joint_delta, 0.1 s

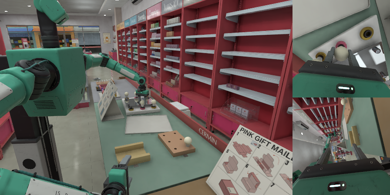R joints 56 86 -99 104 3 56 -47, 412 -350 183, 22 96 -16, 0 -16 -99, 74. L joints 79 81 -107 88 90 -62 -111, 477 613 90, -1 -1 -100, -88 48 0, 43. Torso joints 755. Base. Camera 465 -875 618, 3 95 -30, 100 -4 -2

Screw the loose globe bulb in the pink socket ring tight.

L488503517502494497226495 B500500500
